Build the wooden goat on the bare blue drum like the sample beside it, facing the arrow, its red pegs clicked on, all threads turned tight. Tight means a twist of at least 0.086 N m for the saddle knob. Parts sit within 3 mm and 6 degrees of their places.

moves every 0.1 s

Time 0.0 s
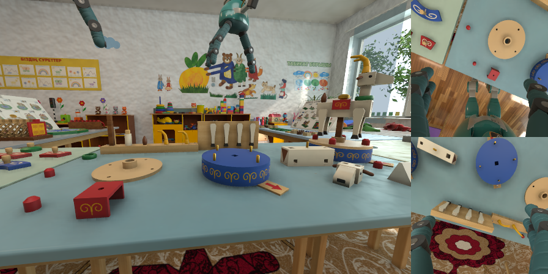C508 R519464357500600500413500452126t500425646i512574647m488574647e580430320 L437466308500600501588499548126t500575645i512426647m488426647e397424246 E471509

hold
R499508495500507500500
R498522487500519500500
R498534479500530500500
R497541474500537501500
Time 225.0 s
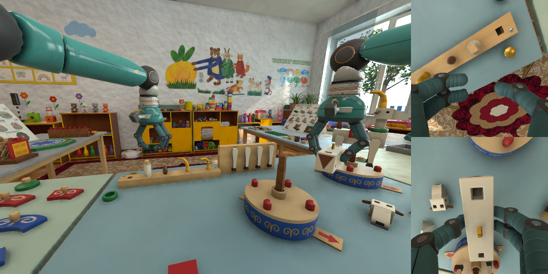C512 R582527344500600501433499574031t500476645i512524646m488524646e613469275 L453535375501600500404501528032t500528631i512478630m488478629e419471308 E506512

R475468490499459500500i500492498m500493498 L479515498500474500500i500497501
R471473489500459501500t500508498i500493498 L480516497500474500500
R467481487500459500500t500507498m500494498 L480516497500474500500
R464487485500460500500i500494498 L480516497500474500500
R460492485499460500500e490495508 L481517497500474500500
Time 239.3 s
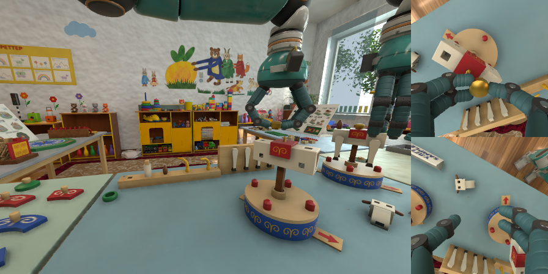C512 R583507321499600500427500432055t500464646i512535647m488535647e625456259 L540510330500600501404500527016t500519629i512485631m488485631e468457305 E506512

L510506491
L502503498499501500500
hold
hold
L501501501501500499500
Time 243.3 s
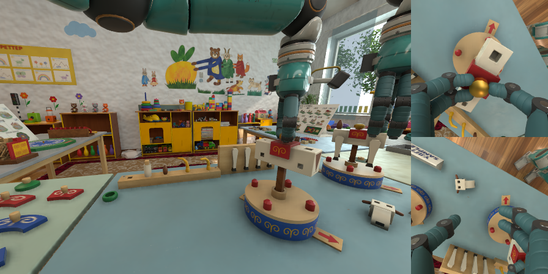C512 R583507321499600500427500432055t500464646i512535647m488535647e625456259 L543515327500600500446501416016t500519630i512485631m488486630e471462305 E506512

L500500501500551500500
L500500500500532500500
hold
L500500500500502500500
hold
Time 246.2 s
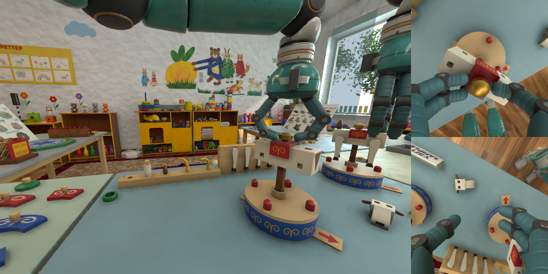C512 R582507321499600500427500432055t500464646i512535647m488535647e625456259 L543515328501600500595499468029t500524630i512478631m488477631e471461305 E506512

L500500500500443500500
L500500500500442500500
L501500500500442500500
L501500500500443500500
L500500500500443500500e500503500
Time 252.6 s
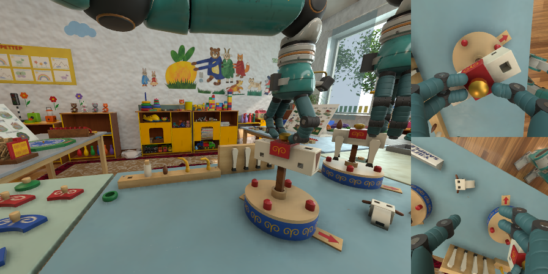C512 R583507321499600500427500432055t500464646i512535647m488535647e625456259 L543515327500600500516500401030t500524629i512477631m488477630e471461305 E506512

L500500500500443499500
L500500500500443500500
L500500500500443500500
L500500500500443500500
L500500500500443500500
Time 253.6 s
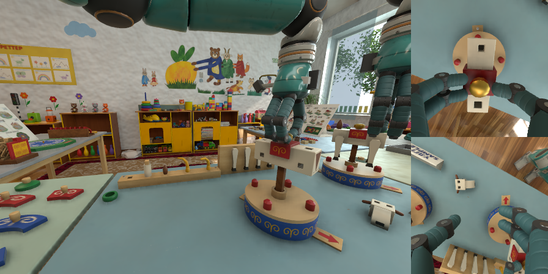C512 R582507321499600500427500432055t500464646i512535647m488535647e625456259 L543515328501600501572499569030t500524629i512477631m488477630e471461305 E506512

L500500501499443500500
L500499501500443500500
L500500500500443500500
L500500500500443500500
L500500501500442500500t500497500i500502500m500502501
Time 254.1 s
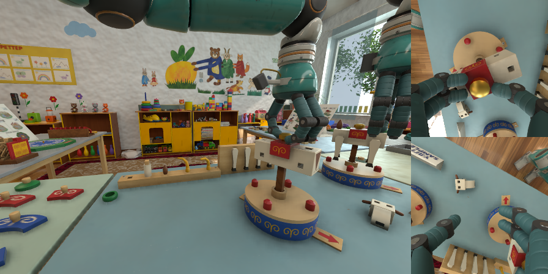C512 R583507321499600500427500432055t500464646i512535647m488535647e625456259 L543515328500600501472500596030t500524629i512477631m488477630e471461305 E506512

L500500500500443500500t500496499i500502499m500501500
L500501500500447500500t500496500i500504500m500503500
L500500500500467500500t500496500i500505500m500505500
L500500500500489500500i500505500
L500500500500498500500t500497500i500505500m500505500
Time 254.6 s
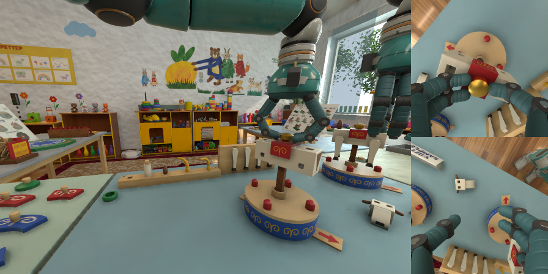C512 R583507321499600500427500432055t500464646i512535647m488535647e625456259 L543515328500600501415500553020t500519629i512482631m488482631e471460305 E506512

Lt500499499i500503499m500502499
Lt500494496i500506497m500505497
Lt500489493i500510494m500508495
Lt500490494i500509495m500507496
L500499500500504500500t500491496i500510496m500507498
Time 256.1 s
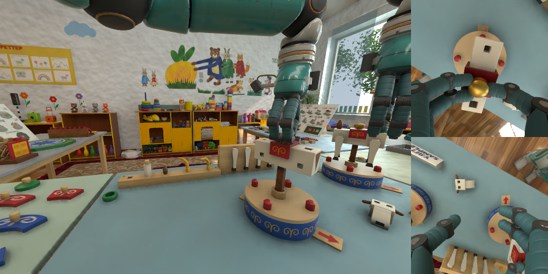C512 R583507321499600500427500432055t500464646i512535647m488535647e625456259 L543516327500600500576500565015t500518629i512484630m488486630e471461305 E506512

L500500500501557500500
L500500500501557500500
L499500500500558500500
L499500500499557500500
L500500500500557500500
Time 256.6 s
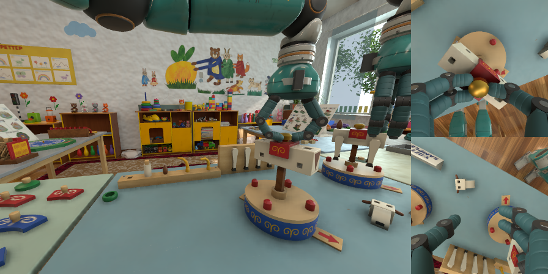C512 R583507321499600500427500432055t500464646i512535647m488535647e625456259 L543516327500600500593500463015t500518629i512484630m488486629e471461305 E506512

L500500500500557500500
L500500500500557500500
L500500500500557500500
L500500500499557500500
L500500500499557500500
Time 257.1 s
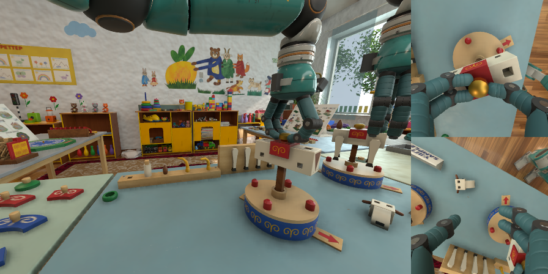C512 R582507321499600500427500432055t500464646i512535647m488535647e625456259 L543516328500600500511500401015t500518629i512484630m488486629e471462305 E506512

L500500500500557500500
L500500501500557500500
L500500501500557500500
L500500500500553500500
L500500500500533500500
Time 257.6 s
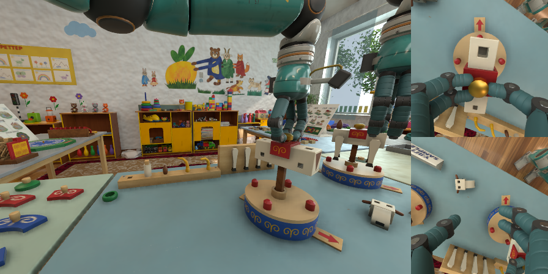C512 R583507321499600500427500432055t500464646i512535647m488535647e625456259 L543516328500600500418501442015t500518629i512484630m488486629e471462305 E506512

L500500500500512500500
Lt500496498i500504498
Lt500497499m500501500
Lt500498499i500503499
Lt500499500i500501500
Lt500501500i500499500m500499500
Lt500502500i500498500m500498500
Lt500503500i500497500m500496500
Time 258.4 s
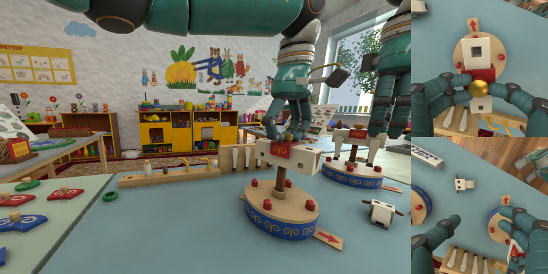C512 R583507321499600500427500432055t500464646i512535647m488535647e625456259 L543516328501600500413501451019t500520629i512482631m488484630e471462305 E506512

Lt500504500i500496500m500495500
Lt500504500i500495500m500494500
Li500497500
Lt500501500
Lm500499501
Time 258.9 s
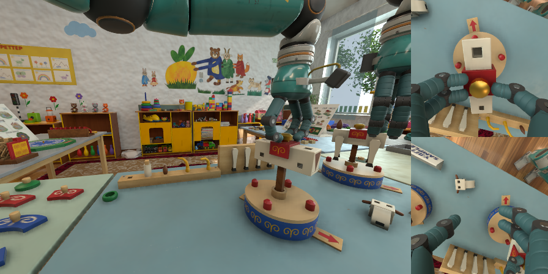C512 R583507321499600500427500432055t500464646i512535647m488535647e625456259 L543516328500600500413501451028t500524629i512478631m488478630e471462305 E506512

L500500500500496500500
L500500500500476500500
L500500500500455500500
L500500500500445500500
L500500499500443500500
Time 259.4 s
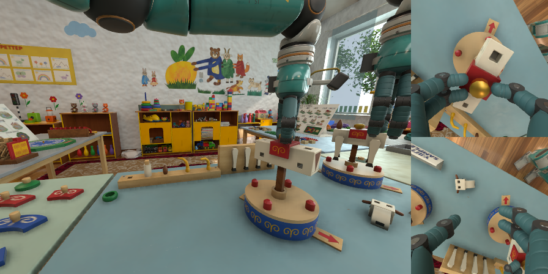C512 R583507321499600500427500432055t500464646i512535647m488535647e625456259 L543516328500600500463500407028t500524629i512478631m488478631e471462305 E506512

L500500499500443500500
L500499500500443500500
L500499500500443500500
L500500500500443500500
L500500500500443499500
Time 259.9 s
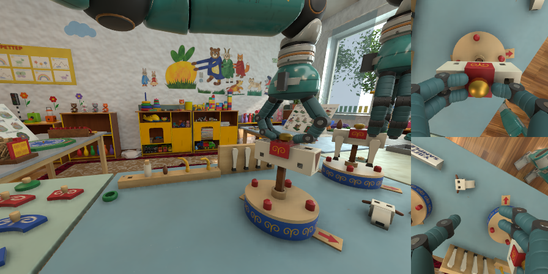C512 R583507321499600500427500432055t500464646i512535647m488535647e625456259 L543516327500600500565500424028t500524629i512478631m488478631e471461305 E506512

L500500500500443499500
L500500500500443500500
L500500500500443501500
L501500500500443500500
L501500500500443500500
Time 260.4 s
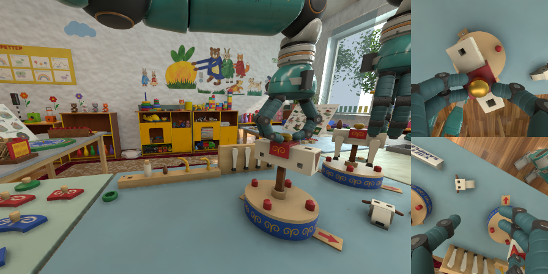C512 R583507321499600500427500432055t500464646i512535647m488535647e625456259 L543516328501600501597499522028t500524629i512478631m488478631e471461305 E506512

L500499500500443500500
L500500500500443500500e500503500
L500500500500443500500
L500500500500443500500
L500499500500443500500
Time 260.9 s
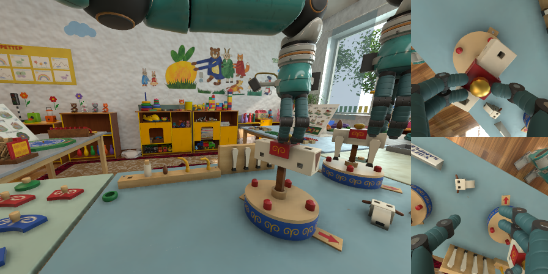C512 R583507321499600500427500432055t500464646i512535647m488535647e625456259 L543515327500600501526499597028t500524629i512478631m488478631e471461305 E506512

L500500500500443500500
L500500501500443500500
L500500501500443500500t500499500i500501500
L500500500500443500500t500497499i500502499m500502499
L500500500500447500500t500496500i500504500m500504500
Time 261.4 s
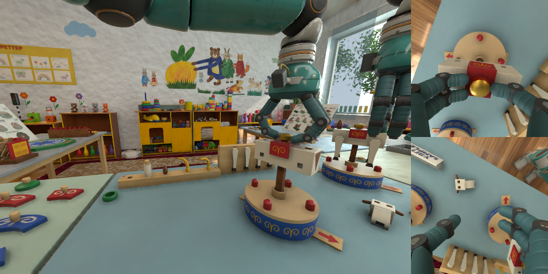C512 R583507321499600500427500432055t500464646i512535647m488535647e625456259 L543515328500600501427500568026t500522629i512479631m488478631e471460305 E506512

L500500500500467500500t500496500i500505500m500505500
L500500500500488500500t500497501i500505500m500505500
Lt500497500i500504500m500504500
Lt500498499i500503499m500502499
Lt500493495i500506496m500506496
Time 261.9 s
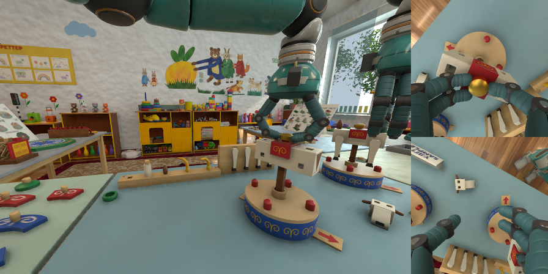C512 R583507321499600500427500432055t500464646i512535647m488535647e625456259 L543515328500600501415500552018t500519629i512483631m488484630e471460305 E506512

Lt500489493i500510494m500509495
Lt500491494i500509495m500507496
L500499500500504499500t500490496i500510496m500507498
L500499500500523499500t500492497i500509497m500506499
L500499500500542500500t500493497i500508497m500505499
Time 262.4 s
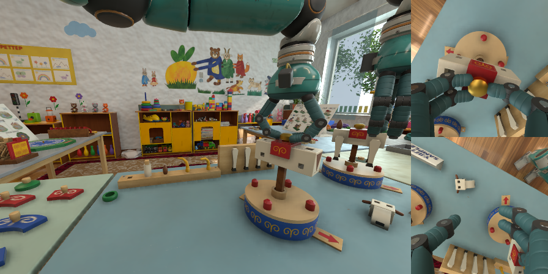C512 R582507321499600500427500432055t500464646i512535647m488535647e625456259 L543516328501600501430500571015t500517628i512484630m488486630e471460305 E506512

L500500499500551501500t500494497
L500500499500552500500m500504498
L500500500500552500500i500507497
L500500500500553500500
L500500500500553500500t500495497
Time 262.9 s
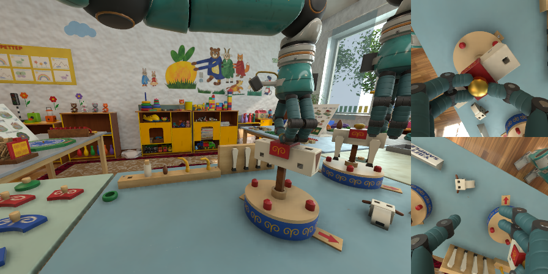C512 R583507321499600500427500432055t500464646i512535647m488535647e625456259 L543516328501600500522500598015t500518629i512484630m488486630e471461305 E506512

L500500500500553500500t500495498i500506498m500503499
L500500500500553500500
L500500500501552500500t500495498
L500500500501552500500m500502499
L499500500500553500500t500493497i500507497m500504499
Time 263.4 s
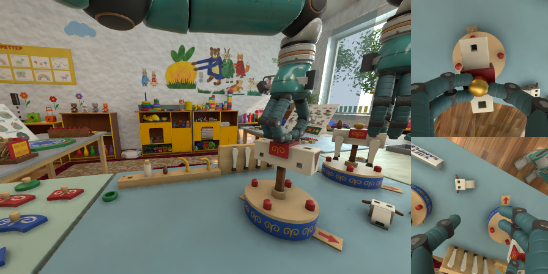C512 R583507321499600500427500432055t500464646i512535647m488535647e625456259 L543516328500600501594499534016t500518629i512484631m488486630e471461305 E506512

L499500500500553500500t500487493i500512494m500509496
L500500500500553500500t500482489i500516491m500513493
L500500500500553500500i500516490m500513492
L500500500500552500500t500482488i500518490m500515492
L500500500500552500500t500482489
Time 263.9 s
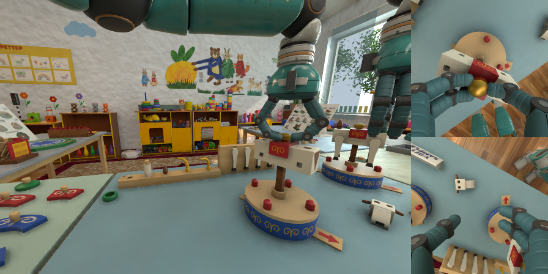C512 R583507321499600500427500432055t500464646i512535647m488535647e625456259 L543516328500600500579500439013t500516628i512485630m488487629e471462305 E506512

L500500500500552500500
L500500500500547500500
L500500500500541500500
L500500500500533500500t500485491i500515492m500511494
L500500500500525500500t500486492i500514493m500510495
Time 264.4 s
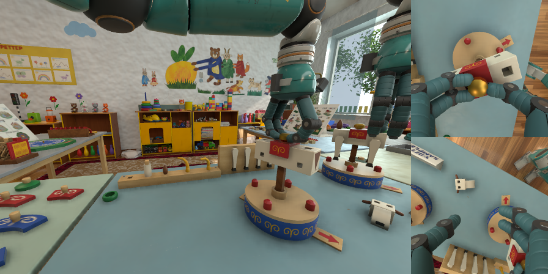C512 R583507321499600500427500432055t500464646i512535647m488535647e625456259 L543516328500600500515500401013t500516628i512484630m488487630e471462305 E506512

L500500500500518500500t500484491i500516492m500512495
L500500500500513500500t500483489i500517490m500513493
L500500500500507500500t500482489i500518490m500514493
Lt500482488
hold
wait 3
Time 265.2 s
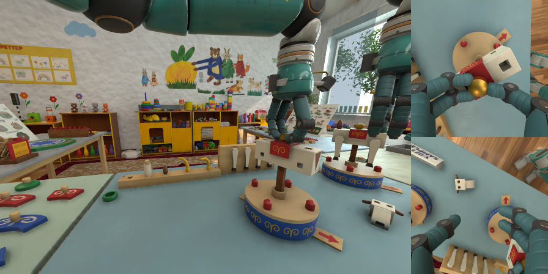C512 R583507321499600500427500432055t500464646i512535647m488535647e625456259 L543516328501600501499501400013t500516629i512484631m488487630e470462305 E506512

L501500500500512500500
L501500500500522500500
L501500500500520500500
L501500500500514500500
L501500500500508500500i500519489m500510494
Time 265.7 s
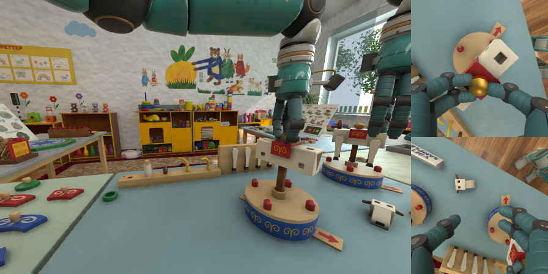C512 R583507321499600500427500432055t500464646i512535647m488535647e625456259 L543516328501600501472501404012t500516629i512484631m488490629e471462305 E506512

hold
hold
R500492500 L500500500499493501500t500486491i500515492m500507496
R500484500 L500500500499486501500t500495497i500506498m500503499
R500483499 L500500499500485500500t500501500i500500501m500499500
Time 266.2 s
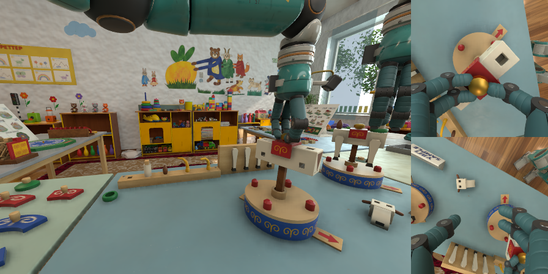C512 R582502321499600501427500432055t500464646i512535647m488535647e625455259 L543516328500600500484500401013t500517629i512484631m488489630e471462305 E506512

R500486499 L500501500500488500500
R500491500 L499501500500493500500i500501500
Li500500499
Lt500505500i500495499m500494500
L500501501t500509501i500491499m500487500
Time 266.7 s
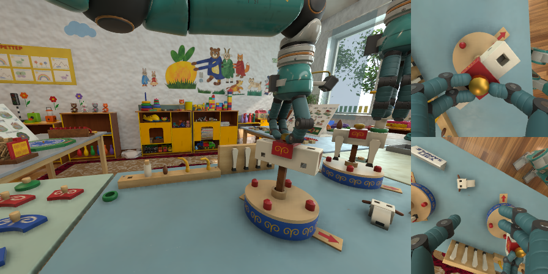C512 R582499320499600500427500432055t500464646i512535647m488535647e625454259 L543516328501600500493500400020t500521629i512481631m488486629e471462305 E506512

Lt500510501i500491499m500485500
Lt500504501i500496500m500491501
Lt500501500m500498501
L500499500t500499500
L500493500t500499500i500501501
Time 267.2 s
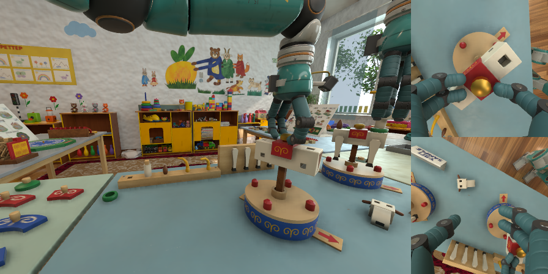C512 R582500320499600500427500432055t500464646i512535647m488535647e625454259 L543516328500600500493500400034t500527630i512475631m488476630e471462305 E506512

L500486500t500498500i500501500
L500483500
L498482500i500501500
L488476499
L477472498
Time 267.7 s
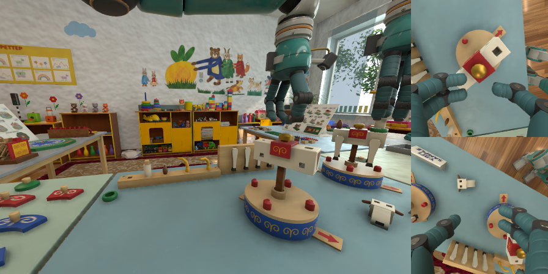C512 R582500320499600500427500432055t500464646i512535647m488535647e625454259 L539504327501600501493501400031t500525630i512476631m488476630e469457305 E506512

L470478498
L470488498
L482495498
L494499499
L500500500
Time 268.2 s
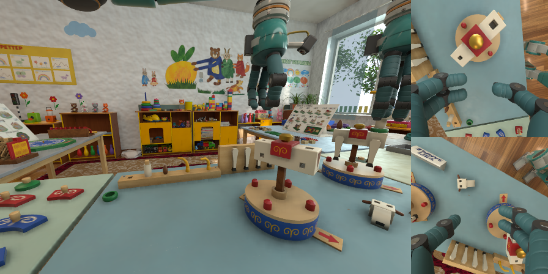C512 R583500320499600500427500432055t500464646i512535647m488535647e625454259 L529499326501600500493501400031t500525630i512476631m488476630e457453308 E506512

hold
hold
hold
B500499501
B500497502
B500494505
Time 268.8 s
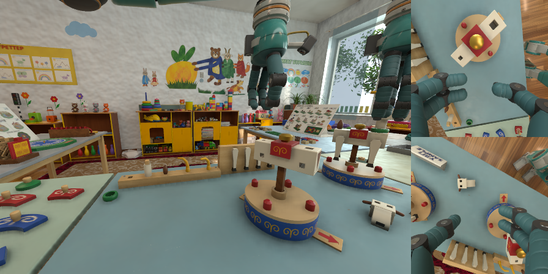C512 R583499320499600500427500432055t500464646i512535647m488535647e625454259 L529499327501600500493500400031t500525630i512476631m488476630e457453308 E506512

B500491507
B499488510
B499485512
B500482515
B500479517
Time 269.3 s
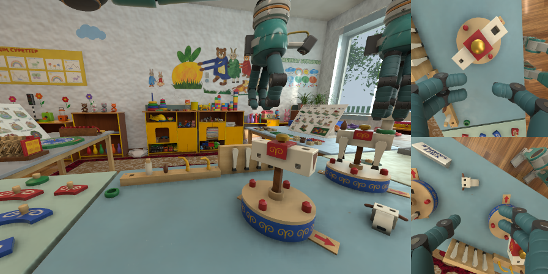C512 R583500320499600501427500431055t500464646i512535647m488535647e625454258 L530500326501600500494501400031t500525630i512476631m488476630e457454307 E506512

B499477519
B499475521
B499473522
B500470524
B500468526
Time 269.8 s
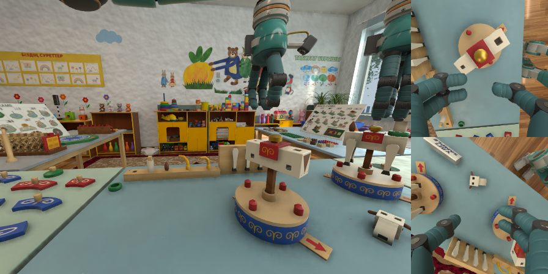C512 R585502317499600500427500431055t500464646i512535647m488535647e627456255 L532502323501600500494500400031t500525630i512476631m488476630e459456305 E506512

B499467527
B499465528
B499464530
B500463531
B500462531
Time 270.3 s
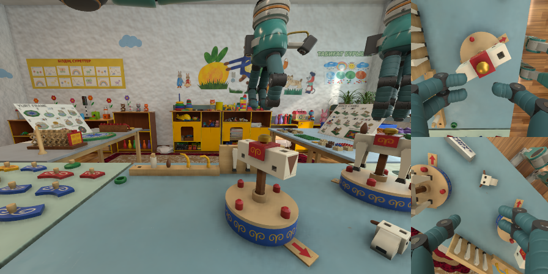C512 R582503319499600500428500431055t500464646i512535647m488535647e624457257 L529503324501600500494500400031t500525630i512476631m488476630e456457305 E506512

B500462531
B499462531
B499461532
B499461532
B500462531
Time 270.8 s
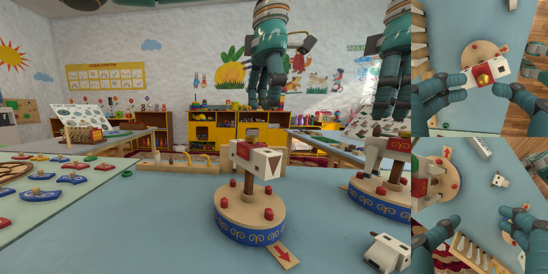C512 R578503320499600500429500430055t500464646i512535647m488535647e620458258 L525503324501600500495500400031t500525630i512476631m488476630e452457305 E506512

B500463530
B499464530
B499465529
B499466527
B500468526
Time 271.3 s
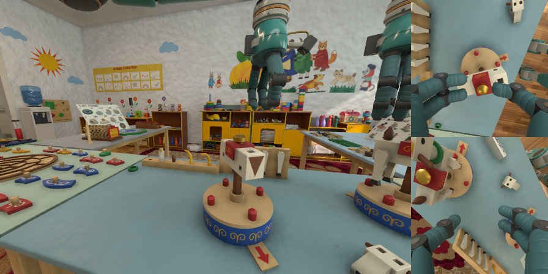C512 R586503316499600500428500431055t500464646i512535647m488535647e628457254 L533503322501600500494500400031t500525630i512476631m488476630e460457304 E506512

B500470525
B499472523
B499474521
B499477519
B500479517
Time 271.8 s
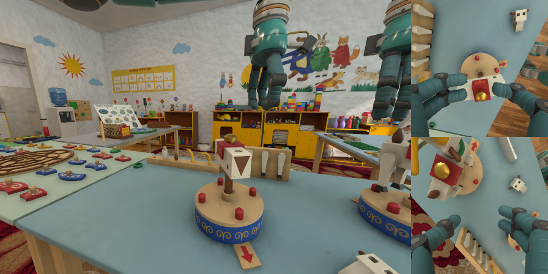C511 R584499321499600500428500431055t500464646i512535647m488535647e626454259 L531499326501600500494500400031t500525630i512476631m488476630e458453307 E506512

B500482515
B500484513
B499487511
B499490508
B500494505
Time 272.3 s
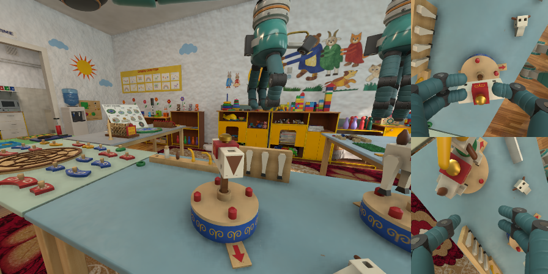C512 R580500316499600500427500432055t500464646i512535647m488535647e622454254 L527500322501600500493500400031t500525630i512476631m488476630e454454304 E506512

B500497503
hold
hold
hold
hold
hold
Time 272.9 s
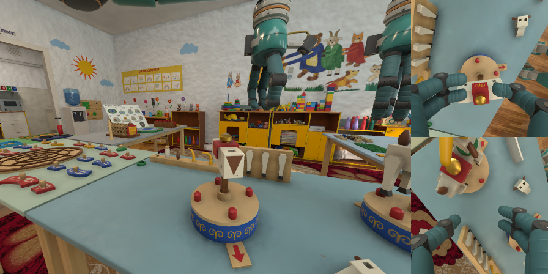C512 R580500316499600500427500432055t500464646i512535647m488535647e622454254 L527500322501600500492500400031t500525630i512476631m488476630e454454304 E506512

Lt500501502i500499502m500499502
Lt500510510i500489510m500489510
Lt500526516i500471516m500471516
Lt500538515i500458514m500457514
Lt500536507i500462506m500462506
hold
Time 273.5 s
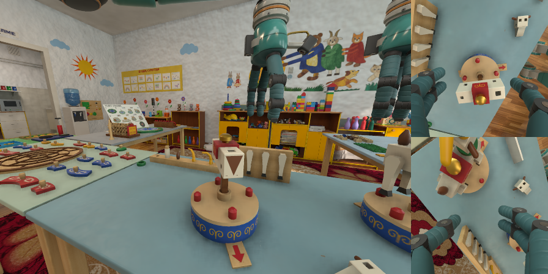C512 R580500316499600500427500432055t500464646i512535647m488535647e622454254 L527500322501600500492500400107t500561648i512436648m488436648e454454304 E506512

Lt500514498i500490499m500490499
hold
hold
hold
L494502506500489500500t500492500i500508500m500508500
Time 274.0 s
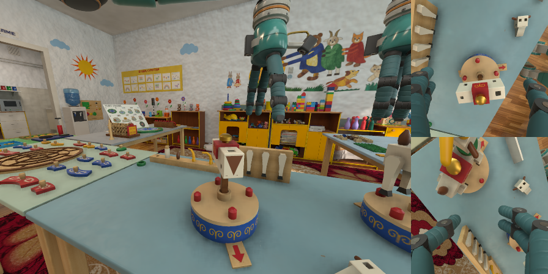C512 R580500316499600500427500432055t500464646i512535647m488535647e622454254 L527500322501600500492500400126t500575646i512426647m488426647e454454304 E506512

L487503512500477500500t500488500i500512500m500512500
L482505516500470500500t500489499
R498502502501501500500t500505500i500496500m500496500 L481505517500467500500t500491499i500509499m500510499
R491511510506508502500t500512500i500488500m500488500 L481505518500466500500t500493499i500510499m500511499
R483522520511515504500t500512500i500488500m500488500 L482505518500466500500t500494500i500511499m500511499
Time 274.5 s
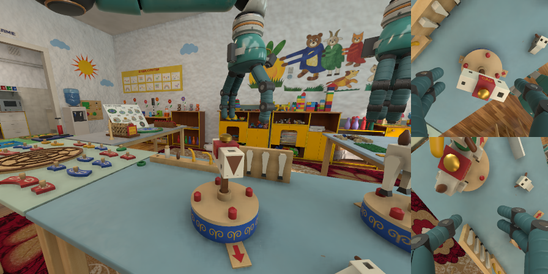C512 R578502318498600504423501436047t500468646i512532647m488532647e622455254 L518502330500600500546500411100t500559645i512442647m488443647e447455305 E506512

R476531528517521505500i500492500m500492500 L481506518500466500500t500494500i500511500m500512500
R471537534521526505500t500510497i500493498m500493498 L480505519500466500500t500494500i500512500m500513500
R468540536522527503500t500504500i500497500m500496500 L481505518500466500500t500493500i500513500m500513500
R467540536523527501500t500509497i500493498m500493498 L481505518500466500500t500492500i500512500m500512500
R467538535522526499500t500516494i500487496m500487496 L481506518500466500500t500491500i500512500m500512500
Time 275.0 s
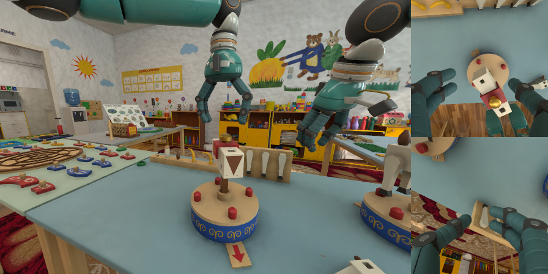C512 R563522337503591541403512480023t500480645i512521646m488521646e617467263 L507505341500600500591500458073t500550645i512460646m488460646e441456306 E506512

R470535533520523497500t500502500i500499500m500498500 L482505517500467500500t500491500i500512500m500512500
R482529528514516497500t500493503i500503502m500503502 L484504515500472500500t500491500i500512500m500512500
R495520522507508499500t500489504 L487503512500478500500t500490500i500512500m500512500
R502511512503503500500 L493502507501487500500t500488500i500510500m500505500
Lt500488500i500505500m500505500
